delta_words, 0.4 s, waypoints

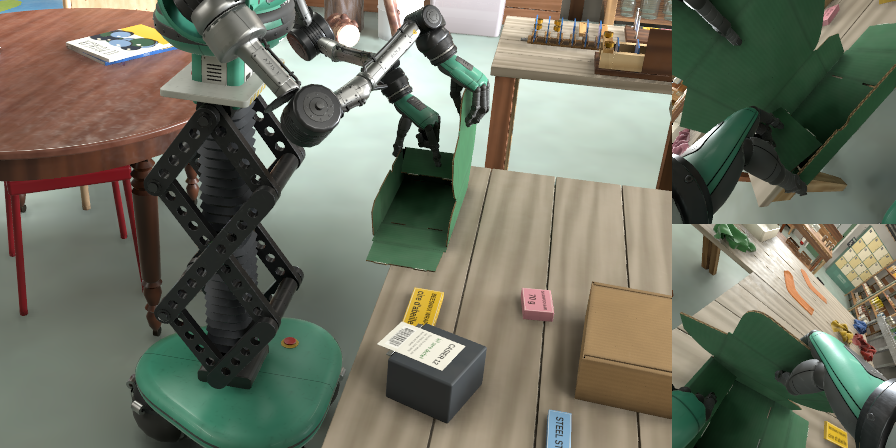R 290 698 1758, 0 100 -2, 97 0 -26, 0, tips 16 42 123, 23 54 125, 5 54 125, -12 54 121, -26 53 109. L 210 835 1862, 6 100 -3, -83 6 55, 65, tips 16 11 124, 17 -96 126, 6 -43 74, -10 -40 66, -21 -39 60. Base. Camera 1710, 1 48 88, 100 -3 0

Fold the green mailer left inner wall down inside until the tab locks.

R down 6 tipaway 1t504536479i497481491m500488494r500494497l502498499 L left 2 down 5 away 18 tipaway 1 cw 16 tipleft 1 close 2t499500500i499503500m500500500r500500500l500500500 B500500500
